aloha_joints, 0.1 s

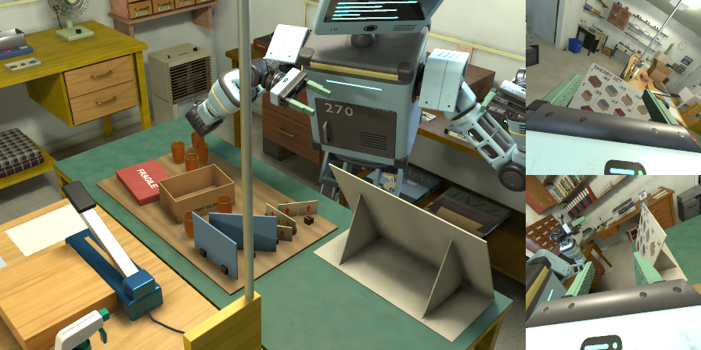R joints 76 39 -29 136 -91 55 22, 380 -34 350, 18 97 -19, 92 -23 -32, 70. L joints 30 46 63 144 -98 85 24, 355 431 385, 97 -20 -11, -17 -96 24, 110. Torso joints 435. Base. Camera 1668 386 966, -77 -35 -53, -41 91 0
[0.520, 0.796, 1.101, 2.510, -1.715, 1.481, 0.417, 1.00, 1.321, 0.677, -0.508, 2.373, -1.589, 0.955, 0.376, 0.64, 0.435, 0.000, 0.000, 0.000]

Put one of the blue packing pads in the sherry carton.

[0.520, 0.796, 1.100, 2.510, -1.716, 1.481, 0.416, 1.00, 1.345, 0.678, -0.532, 2.198, -1.411, 1.064, 0.069, 0.34, 0.435, 0.000, 0.000, 0.000]
